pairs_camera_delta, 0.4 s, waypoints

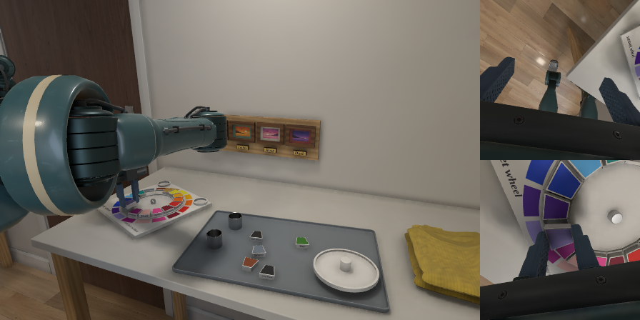R -324 118 918, 2 94 33, 71 -24 66, 30. L -609 -40 869, 2 95 32, 100 -3 2, 110. Base. Camera 450, -2 -95 -32

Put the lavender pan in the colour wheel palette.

R: position x=+0 y=+18 z=+2 rotation rx=-0.5 ry=-0.3 rz=-0.1 grip=-3 | L: position x=+0 y=+0 z=+0 | base forward=+0 left=+0 turn_left=+0.0
